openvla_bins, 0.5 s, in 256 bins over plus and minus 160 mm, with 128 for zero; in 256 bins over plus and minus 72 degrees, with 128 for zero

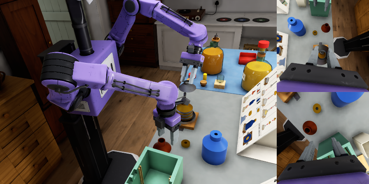R 113 173 839, 11 82 56, 65 36 -67, 57. L 222 -53 989, -22 97 11, -82 -24 53, 31. Base. Camera 768, -11 -83 -55

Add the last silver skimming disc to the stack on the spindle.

128 128 128 128 128 128 156 124 133 129 128 129 129 0 128 128 128
